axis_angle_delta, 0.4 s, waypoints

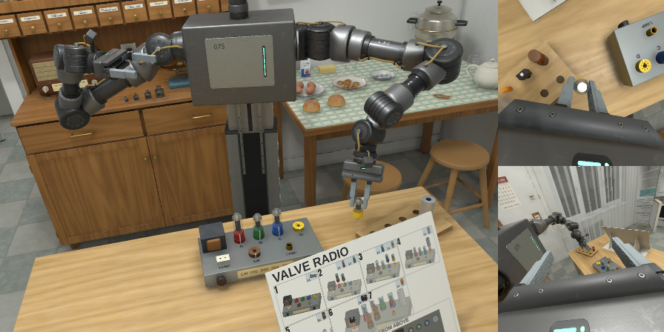R 336 -255 523, 22 97 -7, 97 -22 -2, 110. L 462 342 122, 40 -14 -90, -34 -94 0, 25. Base. Camera 1503 130 912, -85 -8 -53, -5 100 -7

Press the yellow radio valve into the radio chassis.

right position: 0.0 0.0 0.0
left position: 0.5 -4.2 0.8; rotation: 0.01 0.00 -1.00 27.2; gripper: 1.5
base: 0.0 0.0 0.0
